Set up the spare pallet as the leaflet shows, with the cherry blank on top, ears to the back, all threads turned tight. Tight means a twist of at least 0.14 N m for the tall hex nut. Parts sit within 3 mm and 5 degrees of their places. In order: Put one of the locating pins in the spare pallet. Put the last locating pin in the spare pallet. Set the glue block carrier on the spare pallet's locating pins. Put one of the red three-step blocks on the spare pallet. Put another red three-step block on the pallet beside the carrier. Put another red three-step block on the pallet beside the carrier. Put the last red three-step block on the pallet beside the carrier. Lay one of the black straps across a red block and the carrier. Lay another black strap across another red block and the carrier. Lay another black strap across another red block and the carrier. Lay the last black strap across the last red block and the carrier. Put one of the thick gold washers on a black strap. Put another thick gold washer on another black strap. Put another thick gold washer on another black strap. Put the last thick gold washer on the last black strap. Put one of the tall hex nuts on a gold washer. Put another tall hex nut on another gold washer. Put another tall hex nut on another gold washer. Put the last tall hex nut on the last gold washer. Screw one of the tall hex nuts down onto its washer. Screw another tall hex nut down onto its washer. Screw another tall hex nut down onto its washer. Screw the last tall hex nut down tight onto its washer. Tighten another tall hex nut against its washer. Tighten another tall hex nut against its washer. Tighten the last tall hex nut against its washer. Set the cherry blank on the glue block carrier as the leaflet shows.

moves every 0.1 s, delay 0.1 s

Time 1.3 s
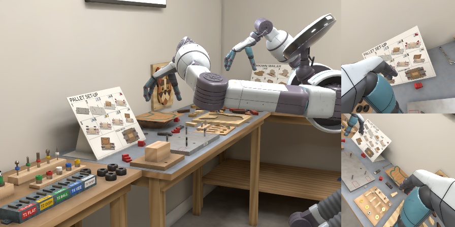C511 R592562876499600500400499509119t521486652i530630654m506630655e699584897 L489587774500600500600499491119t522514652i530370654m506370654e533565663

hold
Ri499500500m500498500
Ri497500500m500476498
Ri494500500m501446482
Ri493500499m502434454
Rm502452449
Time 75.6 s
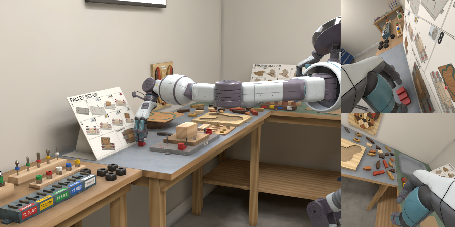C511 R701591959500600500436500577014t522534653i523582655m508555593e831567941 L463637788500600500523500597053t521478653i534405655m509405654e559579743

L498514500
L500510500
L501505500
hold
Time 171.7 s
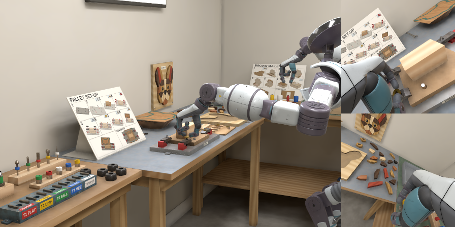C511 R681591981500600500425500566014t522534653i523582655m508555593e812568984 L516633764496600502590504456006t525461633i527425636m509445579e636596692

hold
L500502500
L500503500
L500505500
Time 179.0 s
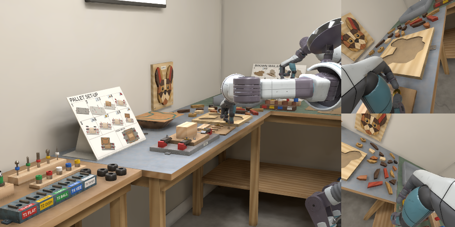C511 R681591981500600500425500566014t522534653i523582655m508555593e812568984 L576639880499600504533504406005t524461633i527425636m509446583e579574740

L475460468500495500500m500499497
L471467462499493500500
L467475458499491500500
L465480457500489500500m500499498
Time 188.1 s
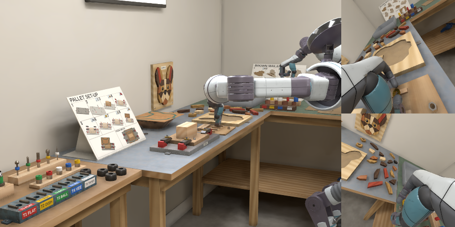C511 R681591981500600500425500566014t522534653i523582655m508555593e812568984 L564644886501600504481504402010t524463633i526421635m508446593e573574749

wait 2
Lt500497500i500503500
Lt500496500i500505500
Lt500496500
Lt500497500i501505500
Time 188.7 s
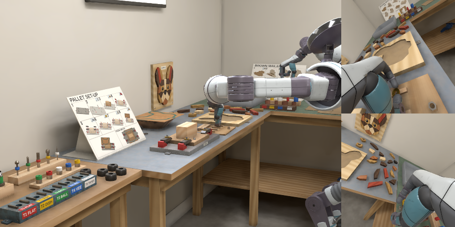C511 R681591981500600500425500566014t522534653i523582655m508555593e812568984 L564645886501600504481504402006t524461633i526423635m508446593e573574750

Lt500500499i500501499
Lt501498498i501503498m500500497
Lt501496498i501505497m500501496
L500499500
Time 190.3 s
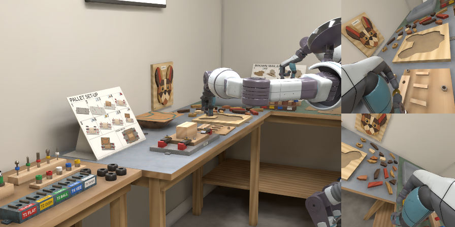C511 R681591981500600500425500566014t522534653i523582655m508555593e812568984 L546627862499600504533504406005t524460633i527425636m509445579e587575727

L465498454499467501500
L465499454499467501500
L466502455499469501500
L466505456499472501500
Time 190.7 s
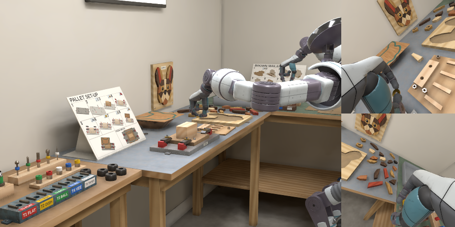C511 R681591981500600500425500566014t522534653i523582655m508555593e812568984 L534625846498600503568504426005t524460633i527425636m509445579e596579718

L470508461499480501500
L475511468499488501500
L485512481499495501500
L493512491500498500500
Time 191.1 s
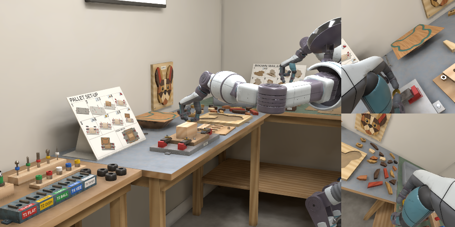C511 R681591981500600500425500566014t522534653i523582655m508555593e812568984 L519628827497600502589504455005t524460633i527425636m509445579e600580713

L499508498
L500503500
L500500501499500501500
hold
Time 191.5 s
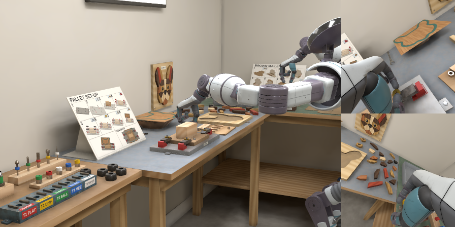C511 R681591981500600500425500566014t522534653i523582655m508555593e812568984 L518631825497600502590504457005t524460633i527425636m509445579e601580713

hold
L500501500
L500502499
L500503498
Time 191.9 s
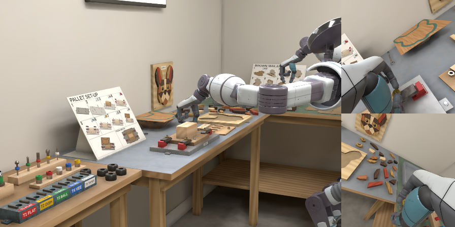C511 R681591981500600500425500566014t522534653i523582655m508555593e812568984 L518631825496600501590504457005t524460633i527425636m509445579e601580713

L500503499
hold
L500501501
L500501500
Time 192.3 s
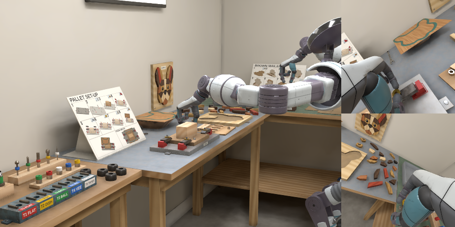C511 R681591981500600500425500566014t522534653i523582655m508555593e812568984 L518632824496600501590504457005t524460633i527425636m509445579e601580713

L500502500
L500502501
hold
L501501500
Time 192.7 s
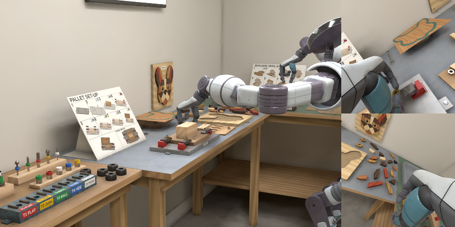C511 R681591981500600500425500566014t522534653i523582655m508555593e812568984 L518633825496600501590504457005t524460633i527425636m509445579e601580713

L501503500
L500505500
L500506500
L500506500
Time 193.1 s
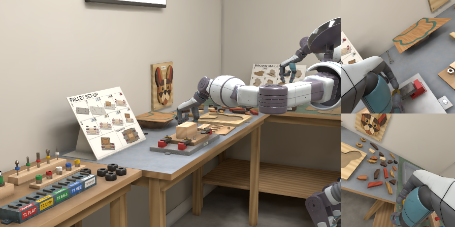C511 R681591981500600500425500566014t522534653i523582655m508555593e812568984 L518634824496600501590504457005t524460633i527425636m509445579e601580713

hold
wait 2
Lt501498499i501503498
L500500500500501500500t500499500i500501500
Lt500501500i500499500
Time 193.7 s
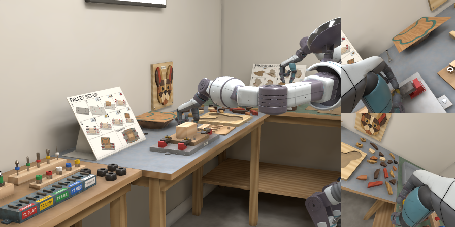C511 R681591981500600500425500566014t522534653i523582655m508555593e812568984 L518636824496600501590504457005t524460633i527425636m509445579e601580713

L500499500500500500500
L500493500t500502500i500498500
L501486502t500502500
L507483513501499500500t500503500i500498500
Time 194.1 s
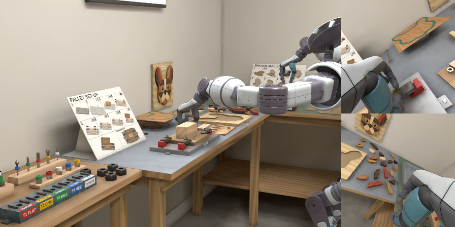C511 R681591981500600500425500566014t522534653i523582655m508555593e812568984 L518635824496600501590504456007t524461633i527424636m509445579e601580713

L513484525t500501500i499498499m500501506
L519488539500498500500m500502509
L522492547499496500500m500502509
L525496551499495500500m499500507
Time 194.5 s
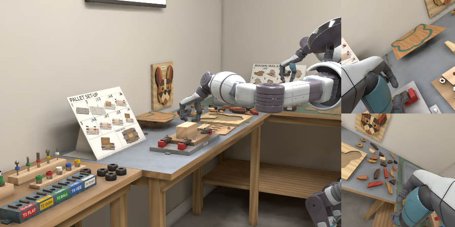C511 R681591981500600500425500566014t522534653i523582655m508555593e812568984 L522628834496600502591505458009t524463633i526421635m509446584e597579717

L525499551500495500500m499499505e469491534
L525500550500495500500e470490539
L525501550500495500500e470489543
L525504551500495499500m500500501
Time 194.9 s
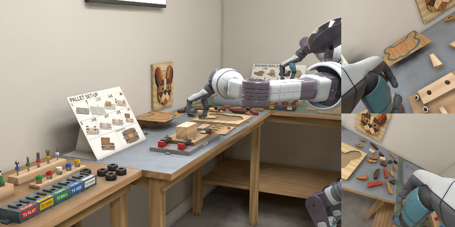C511 R681591981500600500425500566014t522534653i523582655m508555593e812568984 L532627854496600501593504464010t524463633i526421635m508446592e584576731

L525505551500495500500
L525508550500495500500
L525511549500495500500e476495553
L522516543500496500500e481496548
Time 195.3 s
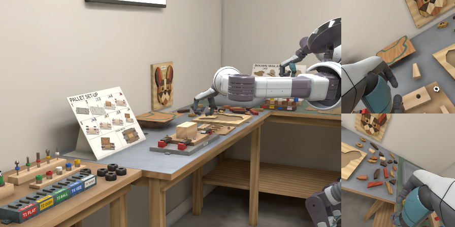C511 R681591981500600500425500566014t522534653i523582655m508555593e812568984 L543629875496600501596504472009t524463633i526421635m508446592e573573751

Re501501500 L518520535
L511520521500499500500e491506525
Re499505501 L504518508e496505511
L500506502501500500500
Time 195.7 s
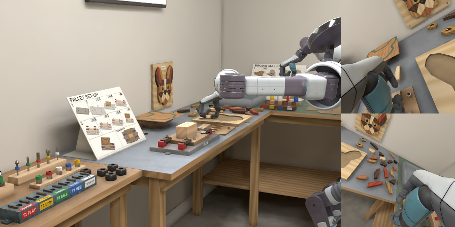C511 R681592981500600500425500566014t522534653i523582655m508555593e812569984 L550637890496600500597504476009t524463633i526421635m508446592e566574769

hold
hold
hold
hold
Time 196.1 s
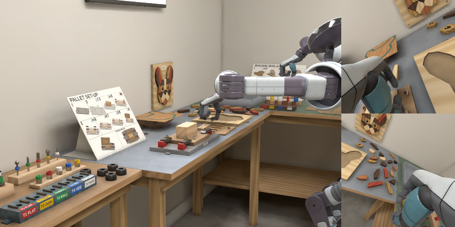C511 R681591981500600500425500566014t522534653i523582655m508555593e812569984 L550639890496600501597504476009t524463633i526421635m508446592e566574769

hold
L500500501500495500500t500497500i500503500
L501500503500490500500t500498499i500502499
L501500505500484500500t500499500i500501500
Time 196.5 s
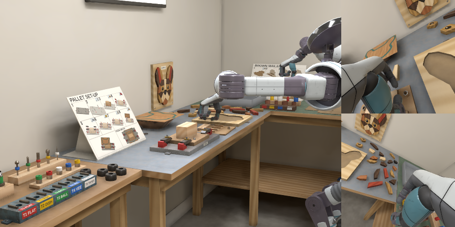C511 R681591981500600500425500566014t522534653i523582655m508555593e812569984 L550639890496600501597504478009t524463633i526421635m508446592e566574770

L501500505500481500500t500501500e494497527
L502500505500484500500t500499500i500502500m500500499
L502500504499490500500t500500501i500501500m500500501
L502504504499495500500t500499500
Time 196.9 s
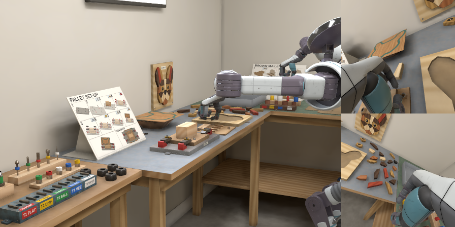C511 R681591981500600500425500566014t522534653i523582655m508555593e812568984 L551639892496600501600504501007t524462633i526422635m508446592e564574779

L502507506t500497499i500503499m500500499
L501510505t500499500i500501500m500499500
L500511503t500498499i500502499m500500499
L500510501t500500501i500499501m500500501
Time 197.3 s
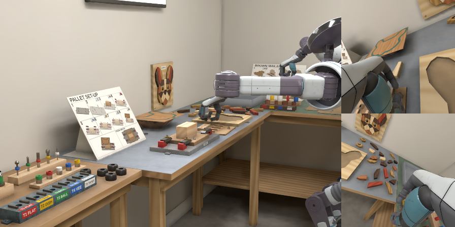C511 R681591981500600500425500566014t522534653i523582655m508555593e812568984 L551641894496600500600504505004t524459633i527425635m508446592e563575783

L500507500
L500503500
hold
hold
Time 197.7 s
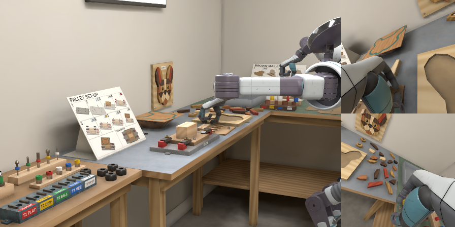C511 R681591981500600500425500566014t522534653i523582655m508555593e812568984 L551644894496600499600504505004t524460634i527424636m508446593e563576784

Lt500496500i500504500
L500500500500501500500t500495500i500505500
Lt500495500i501505500
L500500500500500500500t500496500i501505500
Lt500500499i500502499
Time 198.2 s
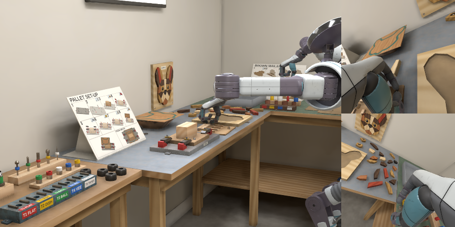C511 R681591981500600500425500566014t522534653i523582655m508555593e812568984 L551644894496600499600504504000t524456634i527428636m508446593e563576783

Lt500498498i500503498m500500498
L500498500t501496497i501505497m500501496
L500493500t501495497i501505497
L500484499t501494497i501506497m500500496e501491499
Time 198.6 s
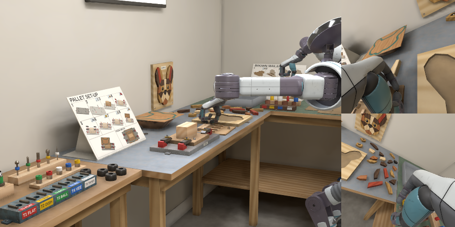C511 R681591981500600500425500566014t522534653i523582655m508555593e812569984 L551644894496600499600504505000t524456633i527428636m508446591e563576783

L498477496m500500496e501488492
L492470483500502500500m500500496e505486478
L485469468500505500500m500500496
L479469457500509500500
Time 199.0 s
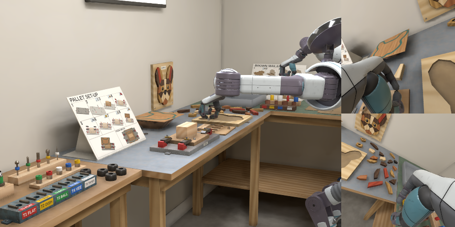C511 R681592981500600500425500566014t522534653i523582655m508555593e812569984 L550636892496600499600504504000t524456633i527428636m508447586e564572780

L477479451500511500500m500500496
L475485449500512500500
L474489448500512500500m500499497
L474492447500512500500
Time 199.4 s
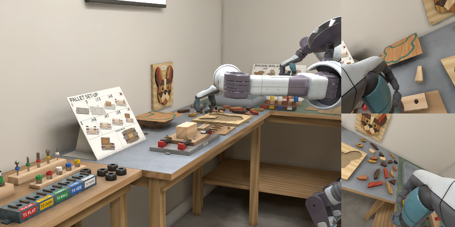C511 R681591981500600500425500566014t522534653i523582655m508555593e812568984 L541626873496600500599504489000t524456633i527428636m508446581e571572754

L475494447500512500500
L475496447500512500500m500499499
L474499447500512500500
L473501447500512500500
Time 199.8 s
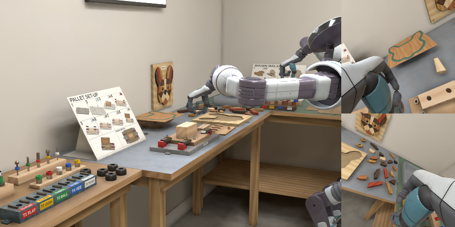C511 R681591981500600500425500566014t522534653i523582655m508555593e812568984 L531623851496600500596504472000t524456633i527428636m508445580e585575731

L475504448500511500500
L478507454500507500500e527509472
L482510462501504500500e521509480
L488512477e513506488
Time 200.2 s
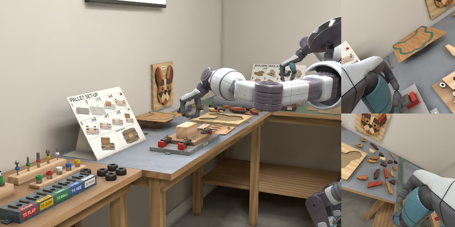C511 R681591981500600500425500566014t522534653i523582655m508555593e812568984 L520624830496600501591504458000t524456633i527428636m508445579e598578716

L494511490e506501495
L499508498e501500499
Le500500500
hold
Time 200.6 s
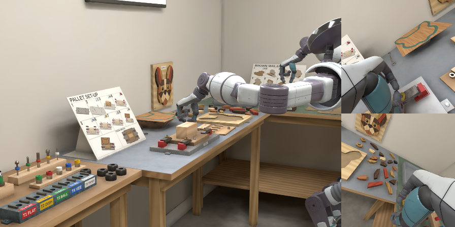C511 R681591981500600500425500566014t522534653i523582655m508555593e811569984 L517629824496600502590504457000t524456633i527428636m508445579e601580712

hold
L501501501
L501503501
L501504501
L500503501
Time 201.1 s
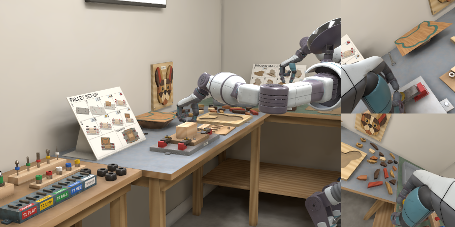C511 R681591981500600500425500566014t522534653i523582655m508555593e811569984 L518629824496600502590504457000t524456633i527428636m508445579e601580712

L500502501
L500502500
L500502500
L500502500
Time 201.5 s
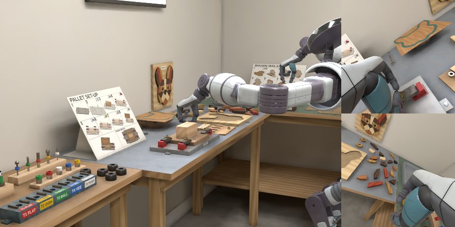C511 R681591981500600500425500566014t522534653i523582655m508555593e811569984 L518630824496600502590504457000t524456633i527428636m508445579e601580712

L500502500
L500502500
L500502500
L500503500
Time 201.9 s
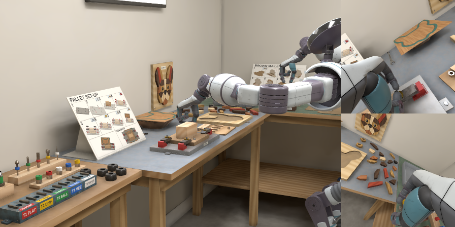C511 R681591981500600500425500566014t522534653i523582655m508555593e811569984 L518631824496600502590504457000t524456633i527428636m508445579e601580712

L500500500
hold
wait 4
L500500500500501500500t501496498i501505497
Lt500499499i500502499
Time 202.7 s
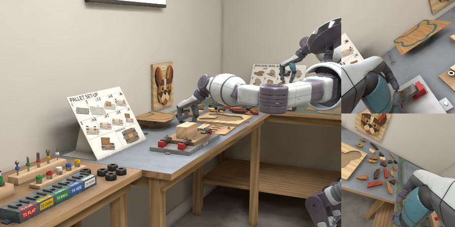C511 R681591981500600500425500566014t522534653i523582655m508555593e811569984 L518631824496600502590504457000t524456633i527428636m508445579e601580712

Lt500501500i500499500
L500499500
L501493501t500501500i500498500
L503486502t500504500i499496500m500501505
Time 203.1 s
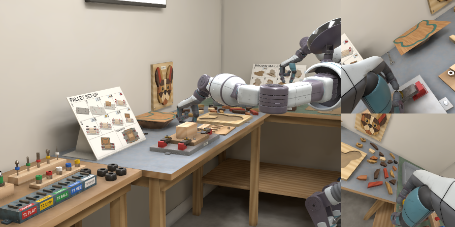C511 R681591981500600500425500566014t522534653i523582655m508555593e811569984 L518631824496600502590504456000t524457633i527428636m508445579e601580712

L513483510500503500500t500503500m500500507
L524485519499508500500m500500507
L534490528499518500500m500500507
L540494533500527500500i500500499m500501506
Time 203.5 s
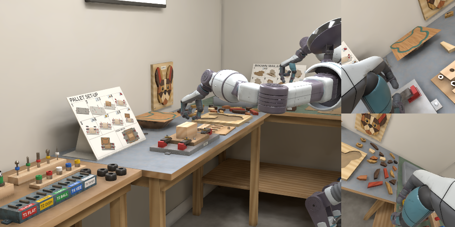C511 R681591981500600500425500566014t522534653i523582655m508555593e811569984 L524624830496600502586504449005t524460633i526424636m508445586e601580713

L542497533500533499500
L542499533500535499500m500500503
L542503533500535499500
L541505534500535499500
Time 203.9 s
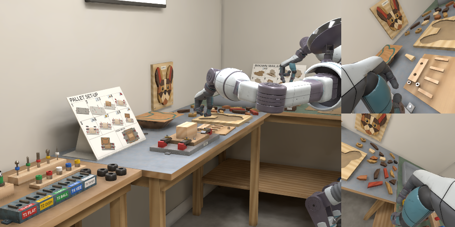C511 R681591981500600500425500566014t522534653i523582655m508555593e811569984 L542623843497600502554504416005t524460633i526424635m508446592e599579714

L541506534500535499500
L541509534500535498500
L541513533500535498500
L539516532500533499500e476499527
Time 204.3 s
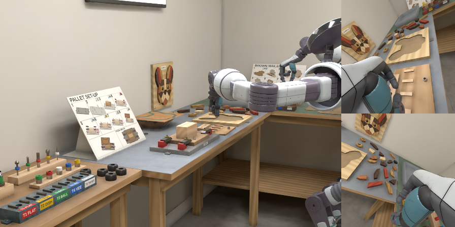C511 R681591981500600500425500566014t522534653i523582655m508555593e811569984 L559626857499600503507503400005t524460633i526424635m508446593e593579721

L534522528501525499500e480499524
L527526523501517499500e484500521
L516526513500509499500
L506518505
